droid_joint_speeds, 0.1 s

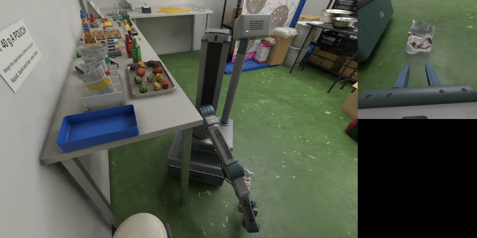R joints -34 103 13 45 20 85 25, 306 373 58, -88 0 -47, 0 100 0, 36. Torso joints 12. Base. Camera 894 36 1236, -73 -18 -66, -24 97 0

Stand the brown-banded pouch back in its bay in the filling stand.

[-0.05, 0.02, 0.15, 0.22, -0.01, -0.13, -0.33, 0.68, -0.001, 0.000, 0.000, 0.00]
